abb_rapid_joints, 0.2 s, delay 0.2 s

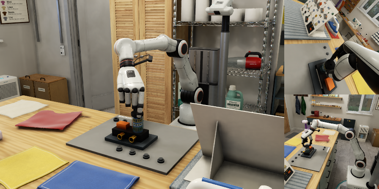R joints 12 23 66 7 83 -81, 717 -14 153, -2 1 -100, 76 64 -1, 25, tips 20 33 176, 22 99 178, 9 61 94, -14 58 84, -31 58 76. Torso joints 376. Base. Camera 1719 571 578, -84 -47 -29, -48 88 -2
MoveAbsJ [11.7,22.9,65.8,6.6,83.1,-80.6], vmax, fine, tool0;
g_MoveTo 25.4;
Set_thumb [20.5,33.3,176.1];
Set_index [21.7,98.9,177.8];
Set_middle [9.4,61.2,93.9];
Set_ring [-13.9,58.2,83.8];
Set_little [-30.5,57.9,75.9];
Set_torso [376.2];
Set_base [0.0,0.0,0.0];

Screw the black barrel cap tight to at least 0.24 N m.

MoveAbsJ [6.1,13.1,79.2,-4.8,61.1,-35.9], vmax, fine, tool0;
g_MoveTo 10.6;
Set_thumb [22.4,49.3,172.4];
Set_index [23.8,82.0,174.0];
Set_middle [9.4,62.8,89.8];
Set_ring [-14.4,60.1,79.9];
Set_little [-30.6,59.1,72.4];
